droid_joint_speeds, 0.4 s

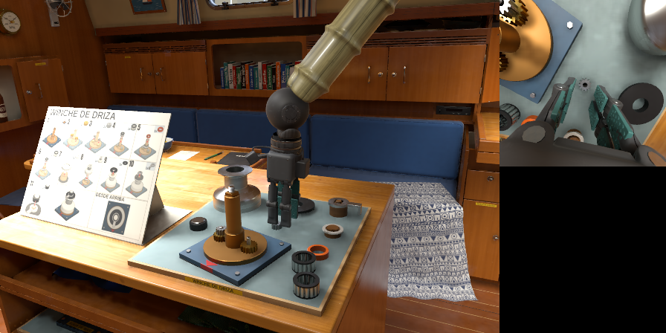R joints 127 18 18 97 -43 -37 29, 795 -214 52, 6 1 -100, 7 -100 -1, 35. Torso joints 668. Base. Camera 446 522 435, 48 -82 -32, -87 -49 -5

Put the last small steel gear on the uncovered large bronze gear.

[-0.05, -0.02, -0.02, -0.01, -0.01, 0.05, 0.01, 0.69, 0.000, 0.000, 0.000, 0.000]
